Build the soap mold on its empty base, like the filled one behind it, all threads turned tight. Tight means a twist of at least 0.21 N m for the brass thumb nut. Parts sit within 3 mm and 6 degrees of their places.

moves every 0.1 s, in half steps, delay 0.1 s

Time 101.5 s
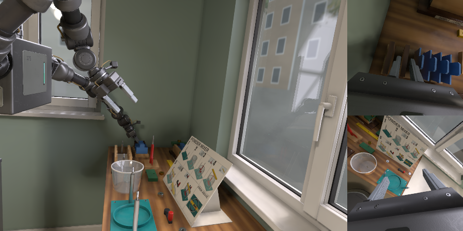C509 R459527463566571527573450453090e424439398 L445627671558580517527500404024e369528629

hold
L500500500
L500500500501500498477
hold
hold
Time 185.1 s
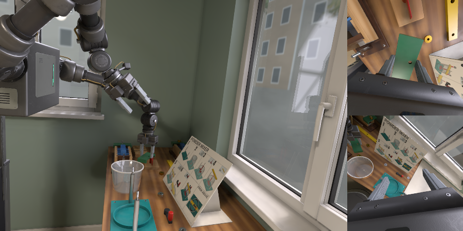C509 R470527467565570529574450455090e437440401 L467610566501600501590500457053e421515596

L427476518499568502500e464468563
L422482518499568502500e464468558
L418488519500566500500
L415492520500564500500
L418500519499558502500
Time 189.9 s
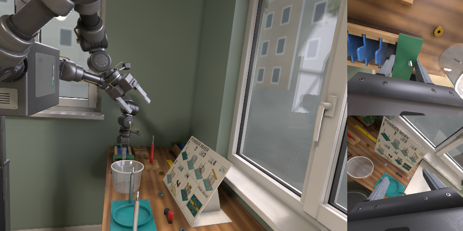C509 R470527467565570529574450455090e437440401 L435619574500600501526500404053e405517615

hold
hold
L498498499
L498486499
L500470500
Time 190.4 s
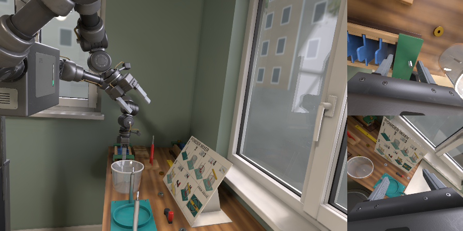C509 R470527467565570529574450455090e437440401 L435619574500600500526500404063e405516615

L503456499500496500500
L507450494499488502482
L522452485499470502500
L541458476500452500500
L552468470500442500500
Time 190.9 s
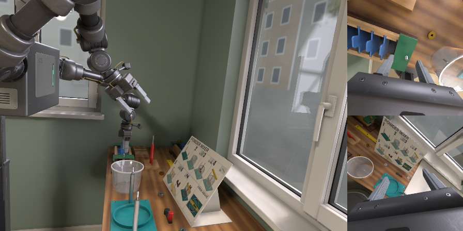C509 R470527467565570529574450455090e437440401 L439607571500600500545500411046e407510614

L555476469500438500500
L554482471500434500500
L551488472500434500500
L549500473500434500500e531508459
L547512472500434500500e530514456
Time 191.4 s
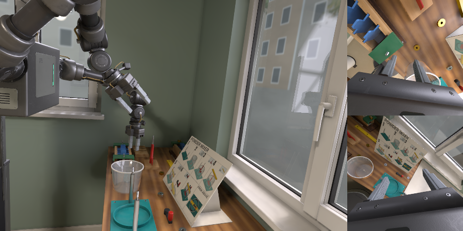C509 R470527467565570529574450455090e437440401 L453603564500600500587500450045e415511605

L541528476500434500500e525524458
L535540480500436500500
L528554486501436498500
L520564489499436497500
L514570493499446497500
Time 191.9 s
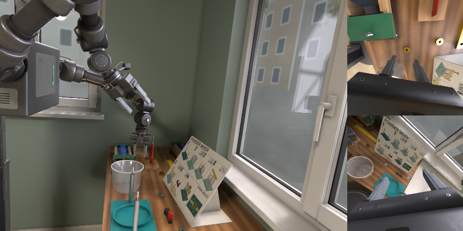C509 R470527467565570529574450455090e437440401 L462615559500600500600500507045e420521595

L509570495500460500500
L506562496500476500500
L503546497
L500528500
L498514499
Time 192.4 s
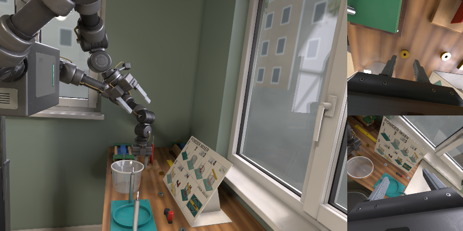C509 R470527467565570529574450455090e437440401 L463629558500600500596500526045e419530589

L500504500
hold
hold
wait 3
L500504500
L500508500
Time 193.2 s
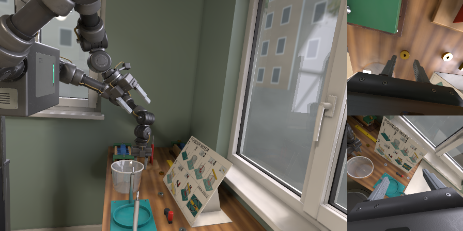C509 R470527467565570529574450455090e437440401 L463629558500600500597500526045e419531589

L498510499
L498510499
L498510499
L498510499
L498510499
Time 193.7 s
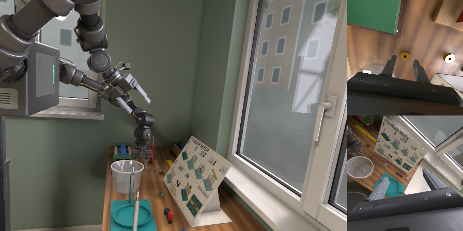C509 R470527467565570529574450455090e437440401 L463632558500600500597500526045e419532588

L500510500
L500510500
L500510500502500501500
L498510499
L498510499
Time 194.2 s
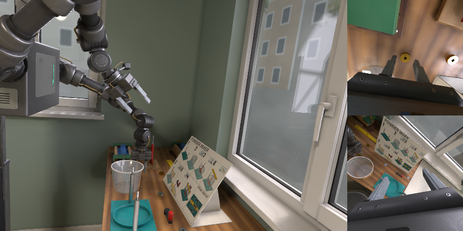C509 R470527467565570529574450455090e437440401 L463635558500600500597500526045e419534586

L498510499
L500510500
L500510500
L500508500
L500508500
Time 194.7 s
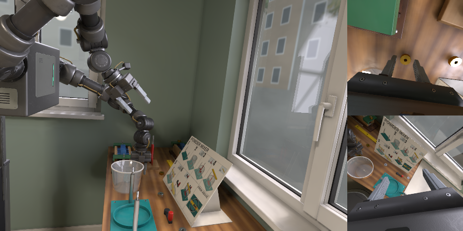C509 R470527467565570529574450455090e437440401 L462637558500600500597500526045e419536585

L500510500
L500510500
L500510500
hold
L500502500
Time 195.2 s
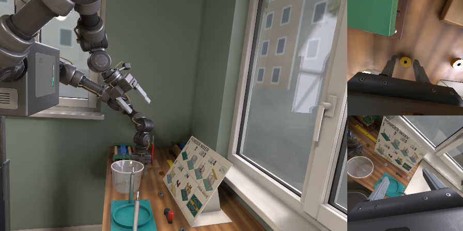C509 R470527467565570529574450455090e437440401 L462640558500600500597500526045e419537584

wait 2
L500500500500500500460
L500500500500500500460
L500500500500500500460
L500500500500500500460
L498500499500500500490
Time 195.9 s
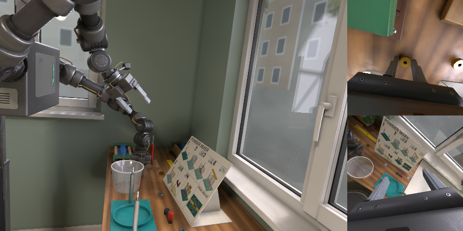C509 R470527467565570529574450455090e437440401 L463640558500600500597500526029e419537583

L498500499500500500490
L500500500500500500490
hold
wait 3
L499480502
L497460501
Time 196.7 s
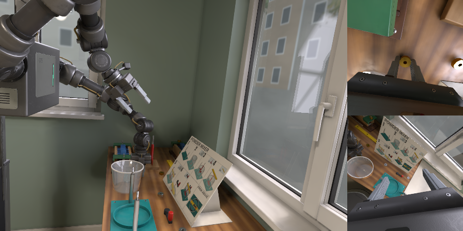C509 R470527467565570529574450455090e437440401 L462640558500600500597500526029e419536584

L494436504e501458538
L484422506e497450547
L469410517e489446561
L453406523e478442571
L436410531e471434577
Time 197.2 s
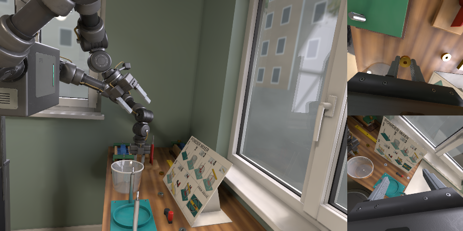C509 R470527467565570529574450455090e437440401 L458621560501600501597499526029e417524598

L425420537e465430576
L422436538e461434570
L428452534e463450556
L445468526e466472542
L462480518e476476529
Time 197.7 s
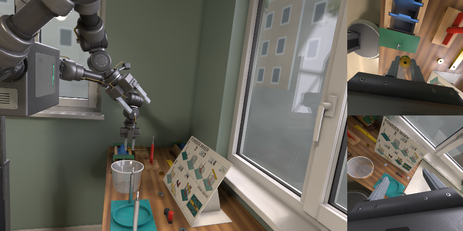C509 R470527467565570529574450455090e437440401 L440604569501600501597499526029e407510614

L478490510e489478515
L489494504e498482505
Le503490499
hold
hold
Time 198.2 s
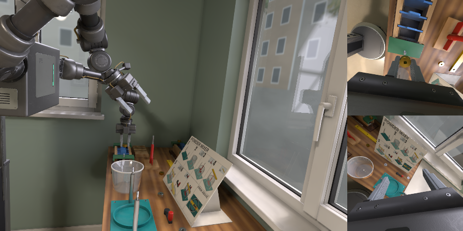C509 R470527467565570529574450455090e437440401 L436602571500600501596500526029e406506616

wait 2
L500502500
L500506500
L500510500
L498510499
L498510499
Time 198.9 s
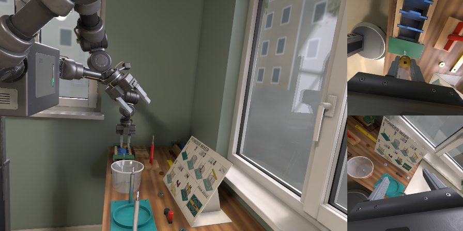C509 R470527467565570529574450455090e437440401 L436603571500600500597500526029e406508616

L500510500
L500510500
L500510500
L500510500
L500512500498500499500
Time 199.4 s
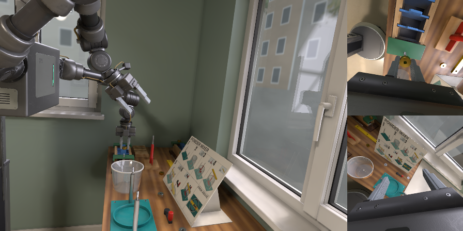C509 R470527467565570529574450455090e437440401 L436606571500600500597500526029e406510615

L498512499
L497510501
L500508500
L500510500
L498510499
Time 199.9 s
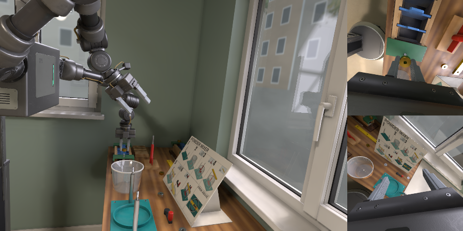C509 R470527467565570529574450455090e437440401 L436609571500600500596500526029e406512615

L498510499
L500510500
L500510500
L500510500
L500510500
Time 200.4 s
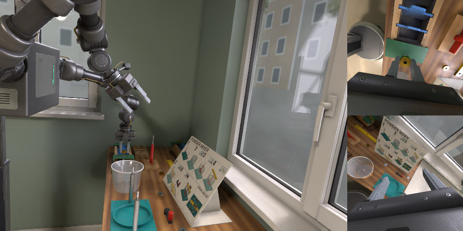C509 R470527467565570529574450455090e437440401 L436612571500600500597500526029e406513615

L500510500
L500510500
L500510500
L500508500
L500506500
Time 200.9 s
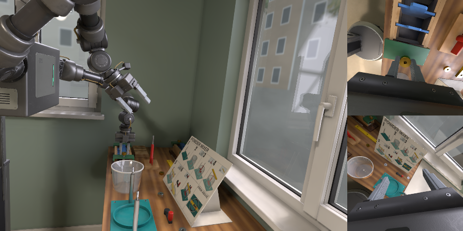C509 R470527467565570529574450455090e437440401 L436615571500600500597500526029e406515614

L500506500
L500508500
L500508500
L500500500
hold
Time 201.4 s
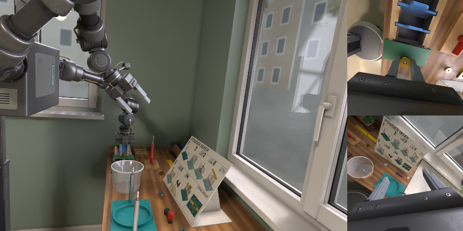C509 R470527467565570529574450455090e437440401 L436616571500600500597500526028e406516614

hold
hold
hold
hold
L500500500500542500500
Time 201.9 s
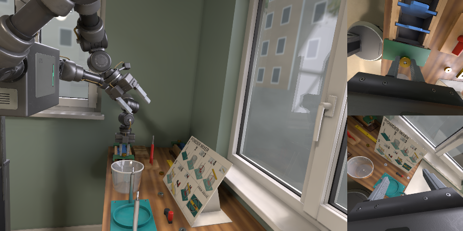C509 R470527467565570529574450455090e437440401 L436616571500600500597500526028e406516614

L500500500500584500500
L500500500500604500500
L500500500500604500500e512482492
L500500500500604500500
L500500500500604500500
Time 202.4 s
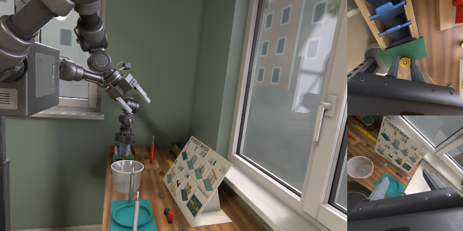C509 R470527467565570529574450455090e437440401 L436616571500600500588500453028e408512613

L500500500501604498500
L500500500501606498500e509480495
L500500500500604500500
L500500500500602500500
L500500500500604500500
